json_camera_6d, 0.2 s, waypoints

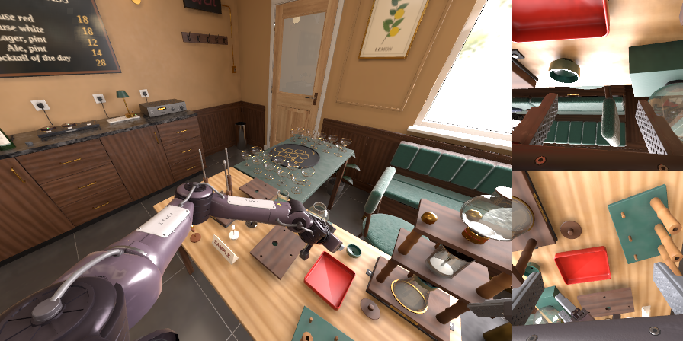R 387 292 299, -21 65 73, -77 35 -53, 110. L 291 263 661, 59 40 70, -53 -46 71, 78. Base. Head 30 33. Camera 696, 0 -84 -55
{"right": {"position": [0.387, 0.292, 0.299], "rotation": [0.603, 0.677, -0.422, -0.769, 0.352, -0.534], "gripper": 0.110}, "left": {"position": [0.291, 0.263, 0.661], "rotation": [-0.608, 0.791, 0.064, -0.528, -0.464, 0.711], "gripper": 0.078}, "base": [0.000, 0.000, 0.000], "head": [0.530, 0.574]}

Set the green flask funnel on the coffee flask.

{"right": {"position": [0.388, 0.292, 0.299], "rotation": [0.604, 0.676, -0.422, -0.768, 0.352, -0.534], "gripper": 0.110}, "left": {"position": [0.333, 0.290, 0.663], "rotation": [-0.612, 0.786, 0.087, -0.506, -0.474, 0.721], "gripper": 0.078}, "base": [0.000, 0.000, 0.000], "head": [0.530, 0.575]}
